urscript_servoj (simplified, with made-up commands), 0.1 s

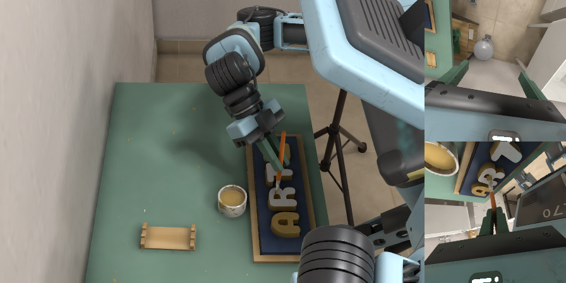R joints 108 30 -66 113 -60 81 129, 355 -6 134, -51 51 -69, -72 -70 1, 9. L joints 35 123 19 94 125 -105 14, 395 478 330, 0 0 -100, 0 100 0, 110. Torso joints 299. Base. Camera 525 749 1016, -3 -68 -73, -100 2 2
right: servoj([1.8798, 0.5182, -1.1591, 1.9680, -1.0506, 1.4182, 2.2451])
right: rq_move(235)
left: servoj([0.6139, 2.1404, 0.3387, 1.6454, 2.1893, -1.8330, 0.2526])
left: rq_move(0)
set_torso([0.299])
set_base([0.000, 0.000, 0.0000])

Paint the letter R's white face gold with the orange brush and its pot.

right: servoj([1.8735, 0.5476, -1.1531, 2.0453, -1.0495, 1.3925, 2.2865])
right: rq_move(255)
